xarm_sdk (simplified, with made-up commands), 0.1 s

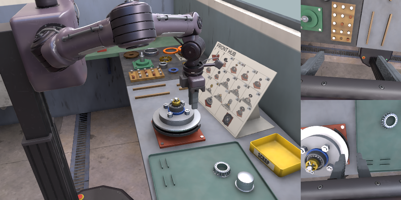R 490 -227 200, 1 0 -100, -3 -100 0, 22. L 403 435 344, 0 0 -100, 0 -100 0, 110. Base. Camera 199 -1010 705, 15 85 -50, 98 -21 -7
right.set_servo_cartesian([490.3, -226.7, 199.7, 179.8, -0.3, -1.9])
right.set_gripper_position(172)
left.set_servo_cartesian([402.8, 434.7, 344.3, 179.9, 0.0, -0.1])
left.set_gripper_position(850)
base.move(0.0, 0.0, 0.0)

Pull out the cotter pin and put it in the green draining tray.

right.set_servo_cartesian([470.8, -177.5, 199.5, 180.0, -0.1, -1.9])
left.set_servo_cartesian([402.8, 435.0, 344.1, 179.9, 0.0, -0.1])
